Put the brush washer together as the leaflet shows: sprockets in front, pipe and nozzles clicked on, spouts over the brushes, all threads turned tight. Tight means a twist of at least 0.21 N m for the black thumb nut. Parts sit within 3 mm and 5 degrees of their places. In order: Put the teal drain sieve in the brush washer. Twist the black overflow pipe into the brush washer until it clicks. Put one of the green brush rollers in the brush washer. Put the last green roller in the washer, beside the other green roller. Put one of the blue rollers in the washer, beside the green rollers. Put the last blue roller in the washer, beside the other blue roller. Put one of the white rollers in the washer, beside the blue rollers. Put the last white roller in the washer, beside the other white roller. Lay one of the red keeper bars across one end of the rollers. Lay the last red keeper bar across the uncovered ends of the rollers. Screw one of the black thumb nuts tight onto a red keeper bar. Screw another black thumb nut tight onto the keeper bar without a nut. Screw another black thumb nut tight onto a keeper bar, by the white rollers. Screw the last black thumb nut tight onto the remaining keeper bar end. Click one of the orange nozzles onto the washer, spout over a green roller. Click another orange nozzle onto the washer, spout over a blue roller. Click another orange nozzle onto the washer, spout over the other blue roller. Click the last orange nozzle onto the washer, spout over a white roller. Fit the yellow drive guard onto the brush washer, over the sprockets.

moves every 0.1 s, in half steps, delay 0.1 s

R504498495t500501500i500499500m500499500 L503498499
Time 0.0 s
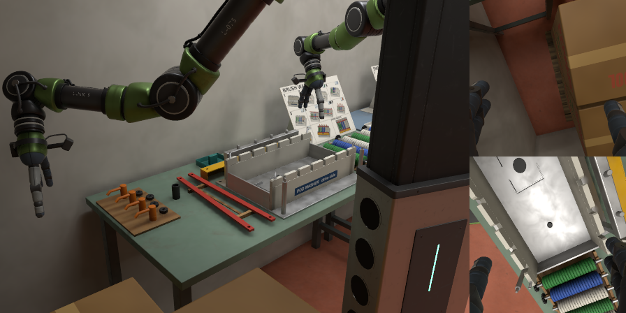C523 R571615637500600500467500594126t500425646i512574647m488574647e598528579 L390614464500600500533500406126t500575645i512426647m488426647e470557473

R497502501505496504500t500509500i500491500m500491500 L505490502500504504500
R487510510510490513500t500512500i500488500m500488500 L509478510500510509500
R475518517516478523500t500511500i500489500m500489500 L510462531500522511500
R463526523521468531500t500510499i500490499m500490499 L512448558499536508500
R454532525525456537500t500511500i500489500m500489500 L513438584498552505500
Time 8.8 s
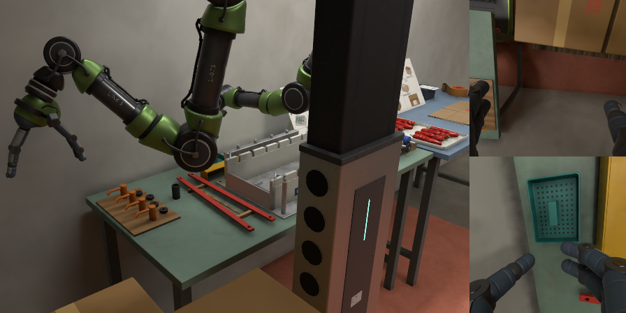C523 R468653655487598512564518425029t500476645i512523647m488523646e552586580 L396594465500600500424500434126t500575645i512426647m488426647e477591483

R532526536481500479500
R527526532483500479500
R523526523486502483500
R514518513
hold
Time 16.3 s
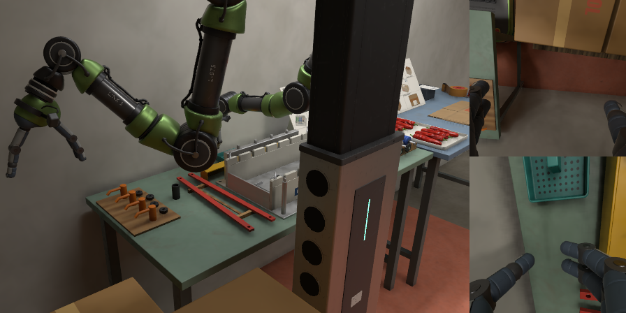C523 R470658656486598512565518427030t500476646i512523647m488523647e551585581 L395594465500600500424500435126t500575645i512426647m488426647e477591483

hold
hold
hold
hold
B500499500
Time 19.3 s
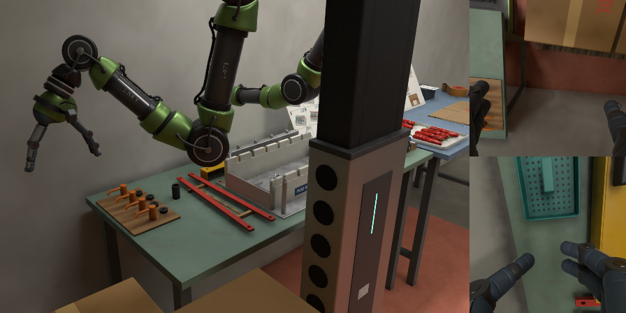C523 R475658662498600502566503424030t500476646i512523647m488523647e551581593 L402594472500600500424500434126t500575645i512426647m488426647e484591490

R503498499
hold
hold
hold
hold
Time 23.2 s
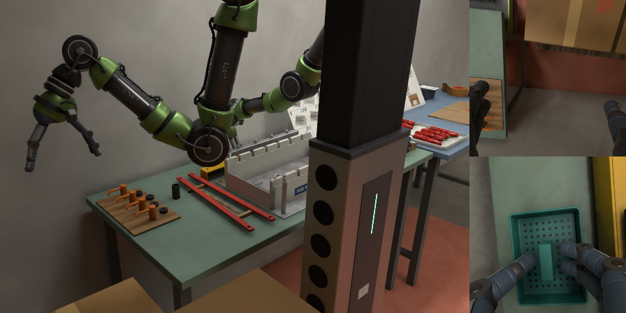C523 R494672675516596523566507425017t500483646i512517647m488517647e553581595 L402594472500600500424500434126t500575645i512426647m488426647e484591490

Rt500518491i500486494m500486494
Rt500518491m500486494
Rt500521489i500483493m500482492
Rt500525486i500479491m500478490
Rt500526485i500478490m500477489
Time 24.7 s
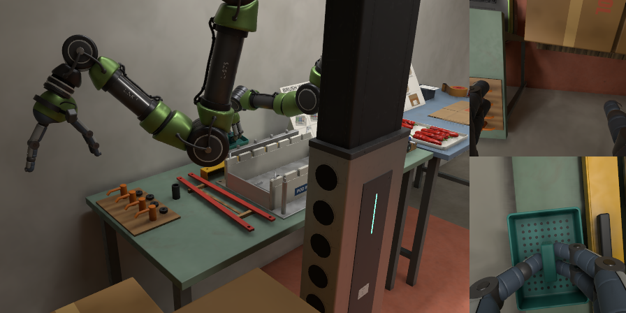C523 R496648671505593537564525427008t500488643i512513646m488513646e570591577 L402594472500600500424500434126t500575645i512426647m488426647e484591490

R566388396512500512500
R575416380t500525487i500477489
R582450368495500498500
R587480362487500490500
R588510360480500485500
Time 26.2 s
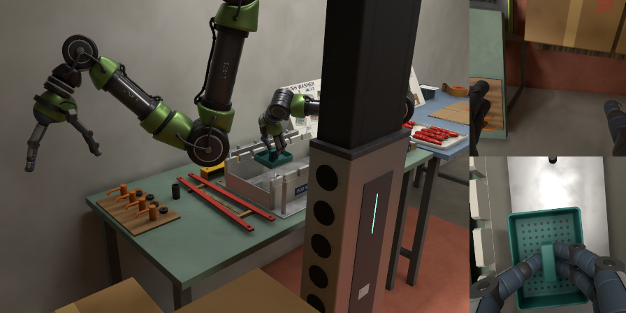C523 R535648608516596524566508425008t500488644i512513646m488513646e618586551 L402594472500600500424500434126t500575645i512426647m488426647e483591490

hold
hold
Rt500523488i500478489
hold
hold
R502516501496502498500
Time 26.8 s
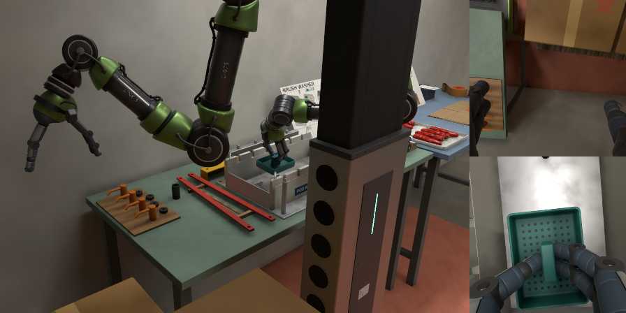C523 R536650607517596524566507425008t500488644i512513646m488513646e619586552 L402594472500600500424500434126t500575645i512426647m488426647e483591490

R502532501495502496500
R502552501493502495500
R502562501492502494500
R503566499492502494500
R503566499492504494500
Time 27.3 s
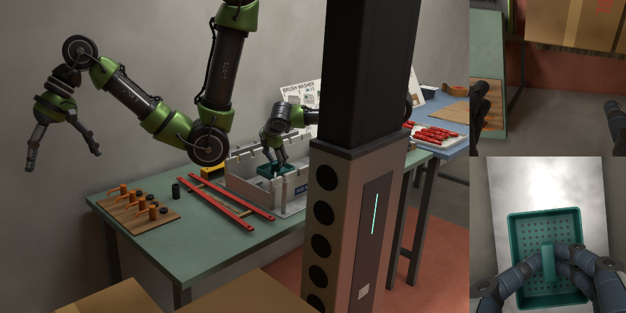C523 R536660607520596519565501424008t500488644i512513646m488513646e614587552 L402594472500600500424500434126t500575645i512426647m488426647e483591490

R503558499493502495500
R502550501495502496500
R500538500
R501528498
R501516498
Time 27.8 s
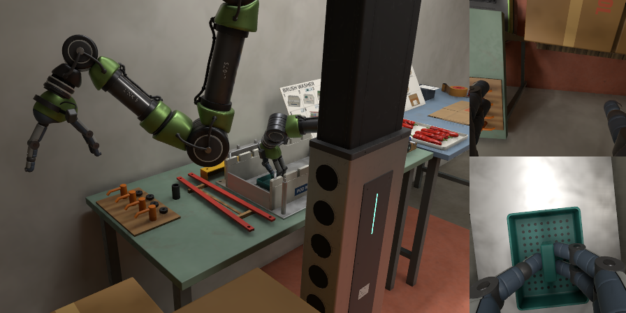C523 R536670607523596516564497423008t500488644i512513646m488513646e610589553 L402594472500600500424500434126t500575645i512426647m488426647e483591490

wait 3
Rt500512495i500488495m500488495
R503500499t500501500i500499500m500499500
Rt500499500i500501500m500501500
R503500499t500497500i500503500m500502500
Rt500497500i500503500m500503500
R502496501t500492500i500507500m500508500
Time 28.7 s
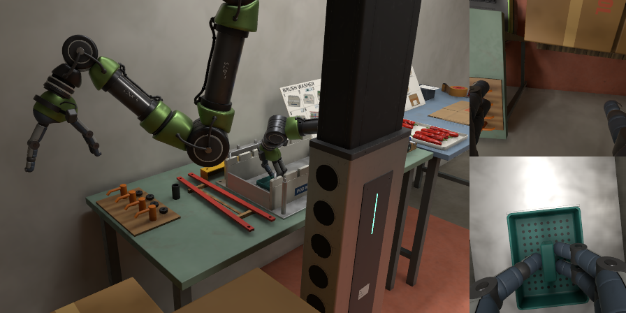C523 R536671607523596516564497423013t500485644i512515646m488515646e610589554 L402594472500600500424500434126t500575645i512426647m488426647e483591490

R500476500t500491501i500507500
R498452499t500495501i500504500m500504500
R490420498497500501500t500493501i500507500m500506500
R478394495497500503500m500505500
R456374491495500507500
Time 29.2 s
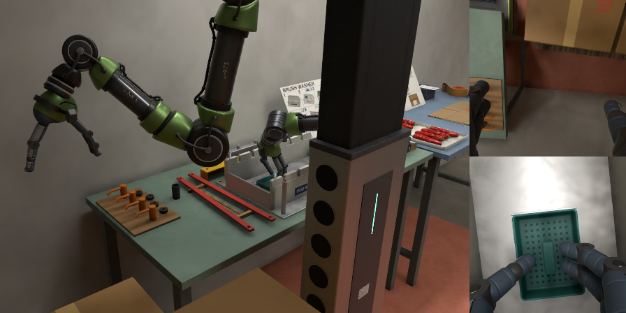C523 R535663607523596515564497423031t500476645i512524646m488524646e611589553 L402594472500600500424500434126t500575645i512426647m488426647e483591490

R432368485494500508500
R401380480493500510500t500499500
R376402474493500510500t500499500
R356436469491500511500
R344466468491500511500
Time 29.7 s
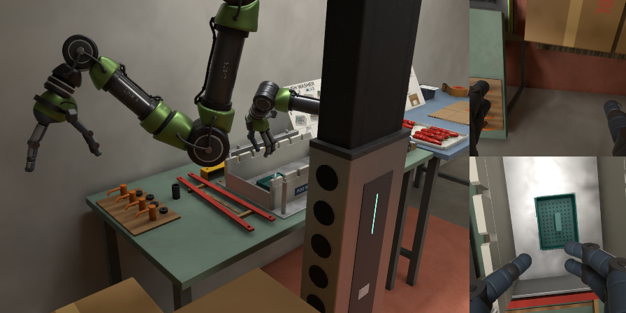C523 R517639603517598512564498423037t500472645i512527646m488527647e599592560 L402594472500600500424500434126t500575645i512426647m488426647e483591490

R337494467490500513500
R336516465490498513500
R338532466492498514500
R343544465492498514500
R350552469492500514500
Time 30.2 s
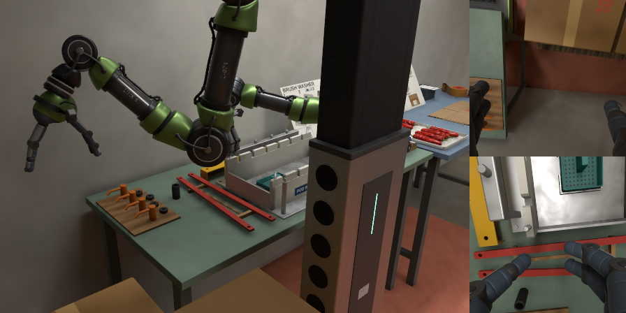C523 R484640596509599506565498424038t500472645i512527646m488527647e573592566 L402594472500600500424500435126t500575645i512426647m488426647e483591490

R360556471492500514500
R374556473493500512500
R386552476495500511500
R404546479
R419540481498500505500
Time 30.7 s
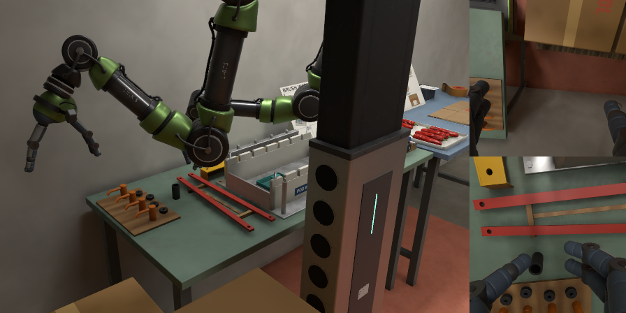C523 R457651590503600501565499424038t500472645i512527646m488527647e551586567 L402594472500600500424500434126t500575645i512426647m488426647e484591490

R437530485498498505500
R450520489
R470510493
R486504498
hold
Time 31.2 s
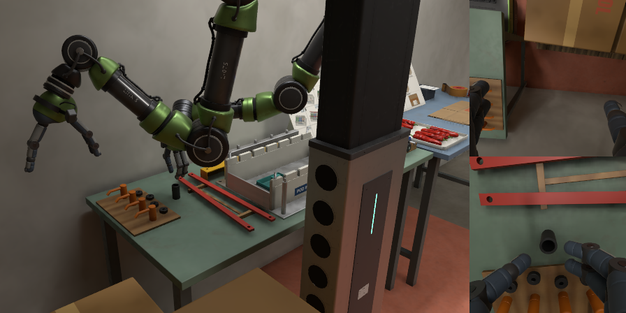C523 R445657588501600500566499424038t500472645i512527646m488527647e541582567 L402594472500600500424500434126t500575645i512426647m488426647e484591490

hold
hold
R503514499
R505530498
R505546498
R505552498
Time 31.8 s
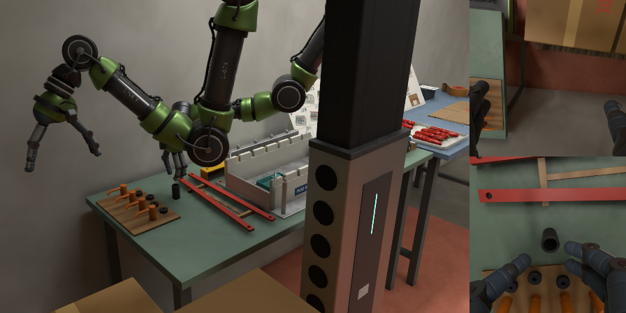C523 R445660588500600500566500425038t500472645i512527646m488527647e540581568 L402594472500600500424500434126t500575645i512426647m488426647e484591490

R504550500
R504544500
R503534499
R503526499
hold
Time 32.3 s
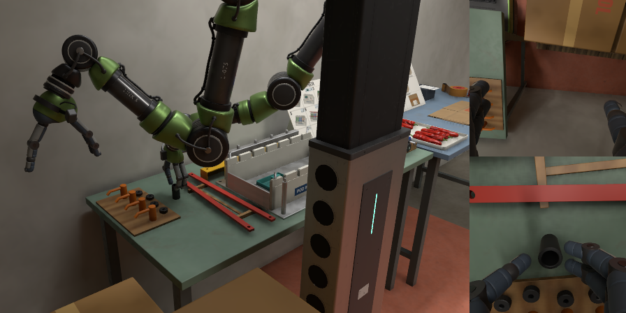C523 R445669588500600500566500424038t500472645i512527646m488527647e536579568 L402594472500600500424500434126t500575645i512426647m488426647e484591490

hold
hold
Rt500504500i500497500m500496500
Rt500512500i500489500m500488500
Ri500489500
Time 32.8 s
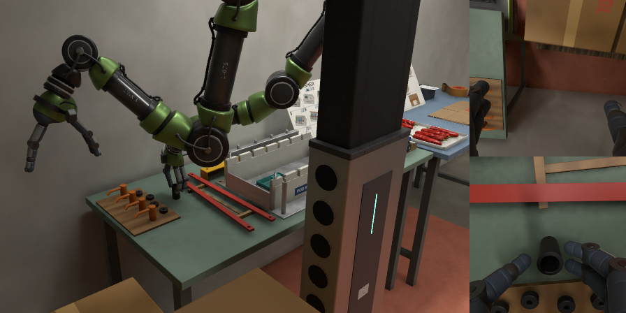C523 R445670588500600500566500425034t500474645i512526646m488525647e535578568 L402594472500600500424500434126t500575645i512426647m488426647e484591490

Rt500503499i500498499m500498499
Rt500512495i500491497m500491496
Rt500522489i500483493m500483493
Rt500528485i500477491m500477491
Rm500477491
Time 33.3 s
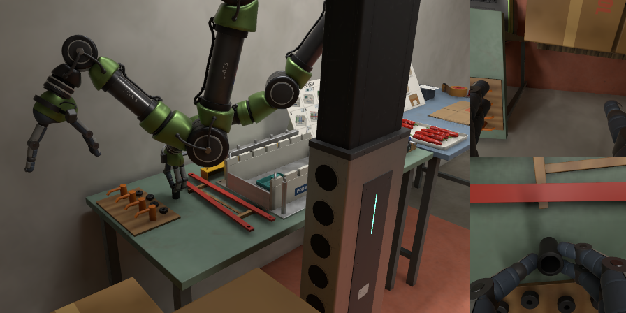C523 R445670588500600500566500425018t500483644i512519646m488518646e535578568 L402594472500600500424500434126t500575645i512426647m488426647e484591490

Rt500525487
Rt500524488i500477490m500477490
hold
hold
R508478501502504501500
R519456502502508501500
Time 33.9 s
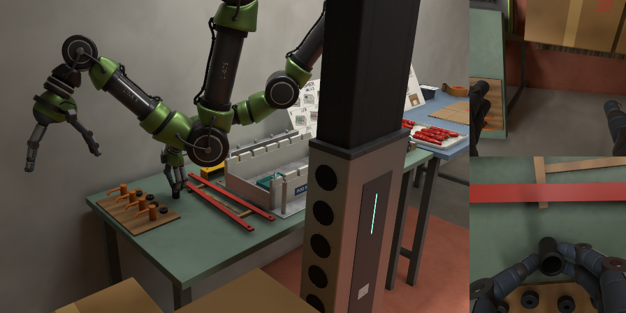C523 R445670588500600500566500424017t500484643i512519646m488518646e536579568 L402594472500600500424500434126t500575645i512426647m488426647e484591490

R548434501500516500500
R579424500500522500500
R616426495500532500500
R642432491500538500500
R662446489500544500500
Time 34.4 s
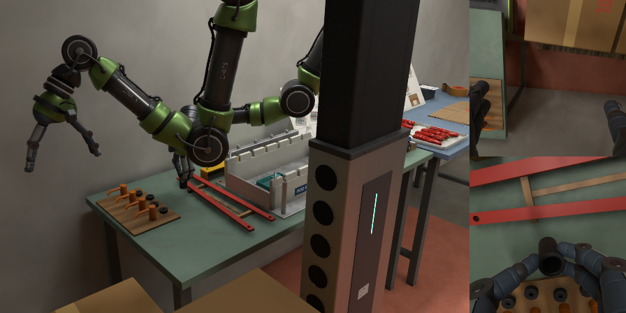C523 R458658588499600500554501416017t500484643i512519646m488518646e556588566 L402594472500600500424500434126t500575645i512426647m488426647e484591490

R671456490498548499500
R676466493499552497500
R676474497499554497500
R677480504501556498500
R679486511501558498500
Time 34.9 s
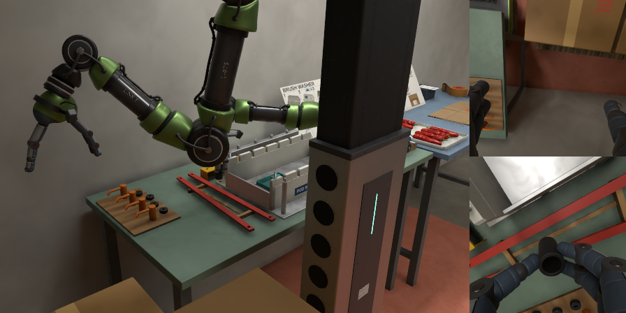C523 R491650586499600500524500403017t500484643i512519646m488518646e585593564 L402594472500600500424500434126t500575645i512426647m488426647e483591490

R678492522501558498500
R676496532499558497500t500523489i500476490m500476489
R672500546499558497500
R667502558501558498500
R659508575501558498500
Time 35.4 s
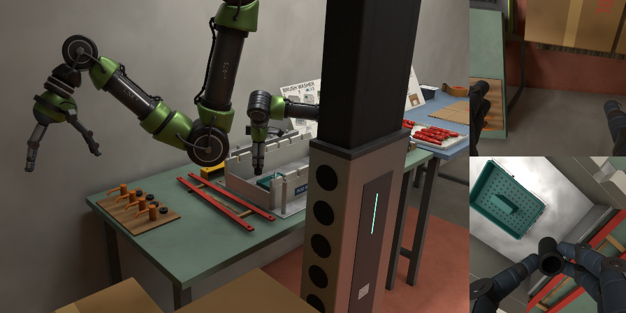C523 R525648592499600500484500401017t500484643i512518646m488517646e610589558 L402594472500600500424500434126t500575645i512426647m488426647e483591490

R651512589501556498500
R640516604501556498500
R631518615501554498500
R617522622503550499500
R604524625503546499500
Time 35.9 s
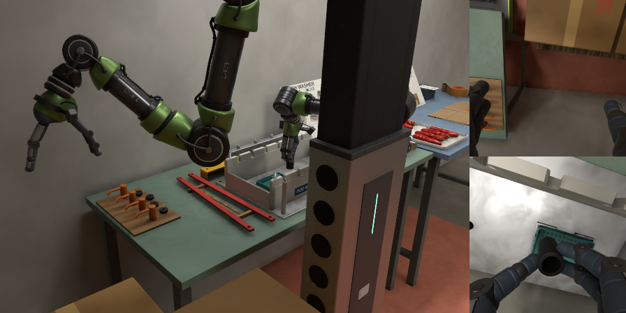C523 R553651612499600499448499414017t500484643i512518646m488517646e609587541 L402594472500600500424500434126t500575645i512426647m488426647e483591490

R591524621503540499500
R580524612502534496500
R570524594502528496500
R559524579503522497500
R546528553503516499500
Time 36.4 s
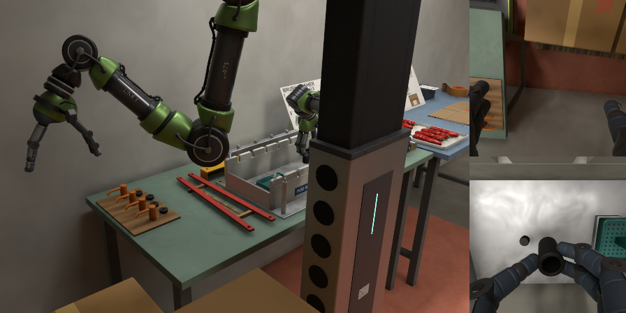C523 R570655634499600499428499430017t500484643i512518646m488517646e594591545 L402594472500600500424500434126t500575645i512426647m488426647e483591490

R533528534503510499500
R520522515
R510512507
hold
hold
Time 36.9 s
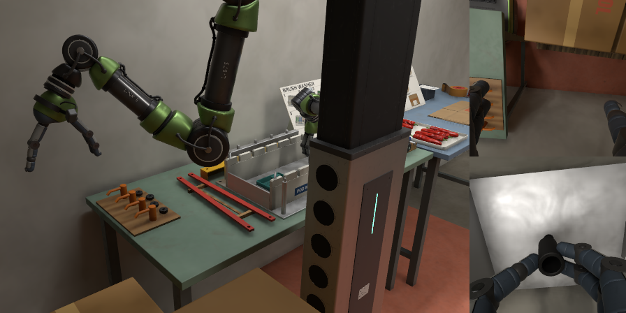C523 R575660639500600500425500434017t500484643i512518646m488517646e591591548 L402594472500600500424500434126t500575645i512426647m488426647e483591490

hold
R501510503497500503500
R500520504493500506500
R499528506490500509500
R498532505490500509500
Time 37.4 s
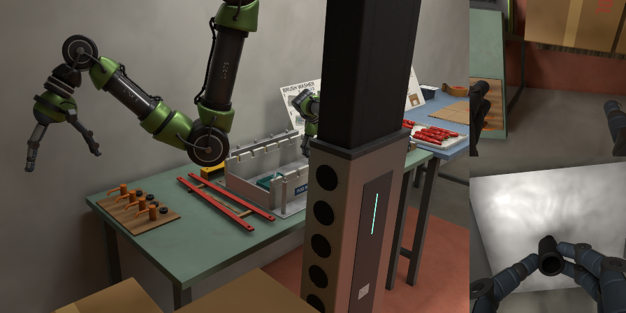C523 R575662640498600498424497435017t500484643i512518646m488517646e590592549 L402594472500600500424500434126t500575645i512426647m488426647e483591490

R498536504
R500538500t500523490i500476489
R503536499
R503532499
R503522499
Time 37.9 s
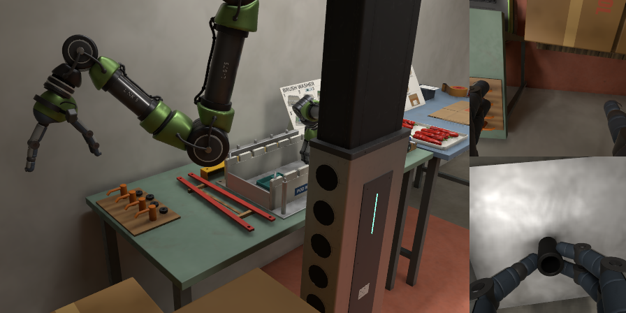C523 R574669641495600495425493435017t500483644i512517645m488517645e589592552 L402594472500600500424500435126t500575645i512426647m488426647e483591490

hold
hold
Rt500526486i500479492m500479491
hold
hold
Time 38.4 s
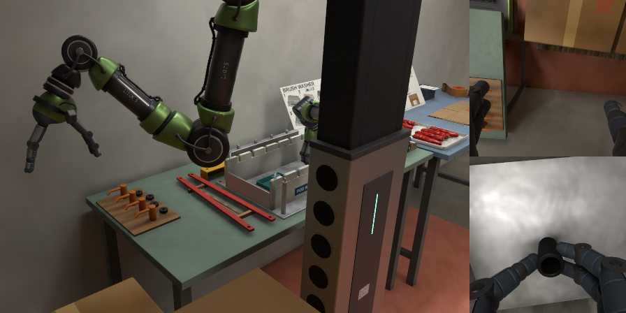C523 R574669640495600495425493435017t500484643i512518645m488517645e589592552 L402594472500600500424500434126t500575645i512426647m488426647e484591490

R501506498
R501498498
R501494498
hold
R501494498
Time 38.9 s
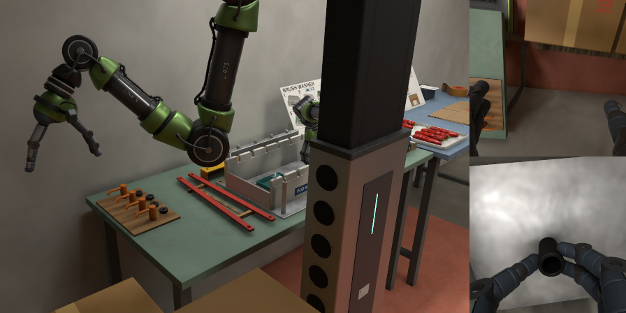C523 R574669640495600494425493435017t500484643i512519646m488518645e589592552 L402594472500600500424500435126t500575645i512426647m488426647e483591490

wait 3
R503498499t500513494i500488496m500488496
R503500499t500501500i500499500m500499500
Rt500499500i500501500m500501500
Rt500498500i500503500m500503500
Rt500497500i500504500m500503500
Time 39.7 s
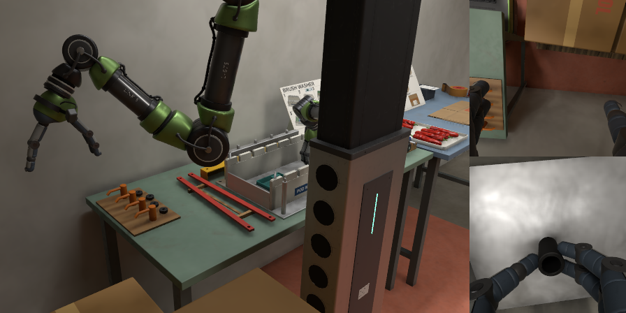C523 R574669640495600495425493435021t500482643i512520646m488519646e589592552 L402594472500600500424500434126t500575645i512426647m488426647e483591490

R502496501t500494501i500506500m500506500
R503476499499500502500t500492501m500506500
R503450499t500493501i500504500
R504416500t500488501i500509500m500510500
R507386503502500501500
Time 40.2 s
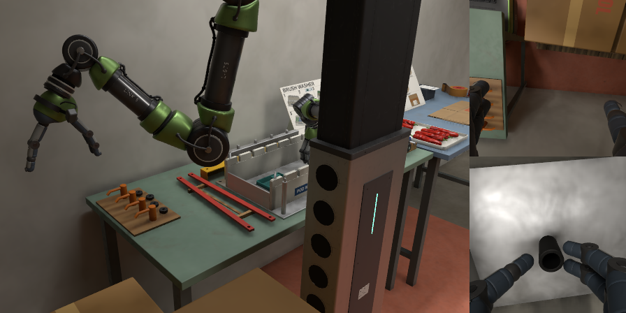C523 R574665641495600494425492435036t500473644i512527646m488526646e589592551 L402594472500600500424500434126t500575645i512426647m488426647e483591490

R513358506
R516340507504500502500
R521330512504500502500
R527326514504500502500
R535326520506500501500
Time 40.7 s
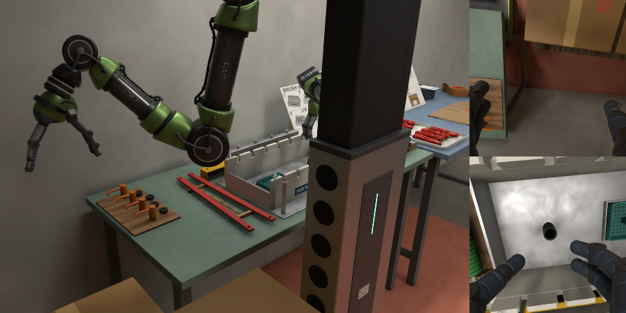C523 R577635642494600497425493435052t500465645i512534646m488534646e588592551 L402594472500600500424500434126t500575645i512426647m488426647e483591490

R544328524
R558336532506500501500
R573350543505500502500
R595392557505500502500
R614444568506500501500
